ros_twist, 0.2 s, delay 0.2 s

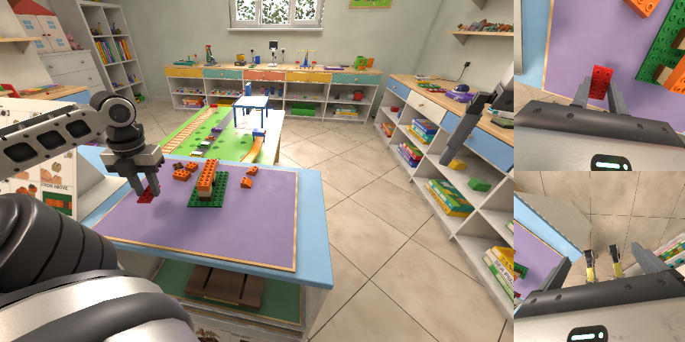R 462 -55 262, 0 0 -100, 0 -100 0, 110. L 216 512 72, 0 0 -100, 64 -77 0, 31. Base. Head 40 36. Camera 107 57 409, 62 52 -59, 65 -76 0

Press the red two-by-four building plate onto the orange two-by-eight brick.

right_twist: {linear: {x: 0.000, y: 0.000, z: 0.000}, angular: {x: 0.00, y: 0.00, z: 0.00}}
right_gripper: {position: 0.110}
left_twist: {linear: {x: 0.220, y: -0.099, z: 0.059}, angular: {x: 0.00, y: 0.00, z: 0.00}}
left_gripper: {position: 0.001}
cmd_vel: {linear: {x: 0.000, y: 0.000}, angular: {z: 0.00}}
head: {pan: 0.00, tilt: 0.00}
